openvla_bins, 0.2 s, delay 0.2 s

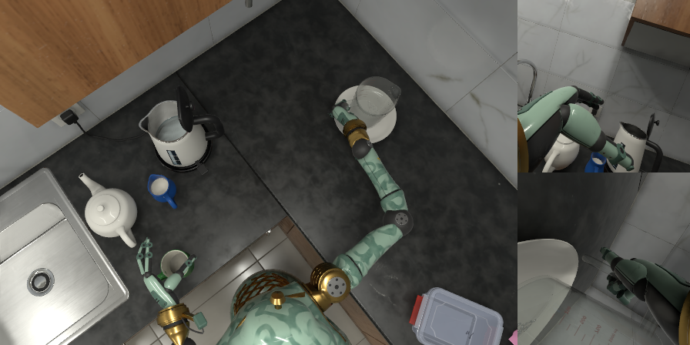R 275 -215 1192, 46 -66 60, -87 -46 16, 0, tips 55 80 67, 19 38 52, 4 39 47. L -187 165 831, 25 -81 53, 90 39 18, 81, tips 13 10 103, 18 -89 104, 3 -89 105. Camera 1191, 0 -24 -97

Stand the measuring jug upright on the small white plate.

127 128 128 128 128 128 0 128 128 128 128 128 128 128 128 128 128 128 128 128 128 128 255 128 128 128 128 128 128 128 128 128
